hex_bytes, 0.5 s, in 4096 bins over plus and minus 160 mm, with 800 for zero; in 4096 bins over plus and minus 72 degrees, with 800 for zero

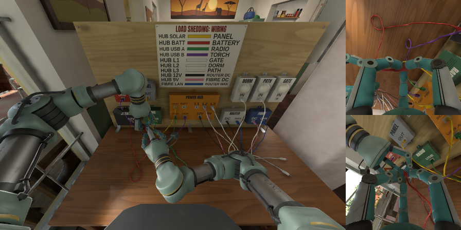R -102 365 371, -42 0 91, 16 98 8, 32, tips 0 -24 146, 21 12 147, -21 12 146. L -149 390 431, -2 100 3, -78 -4 63, 10, tips 0 13 131, 10 -5 130, -13 -7 132. Base. Head 0 36. Camera 607, 0 59 81, 100 0 0

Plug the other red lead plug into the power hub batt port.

7F9808803800800800C608008008008008008008008008007F47F98007FB7FB7FAFFF8008008008057F38107FD80C7F9800800800800800
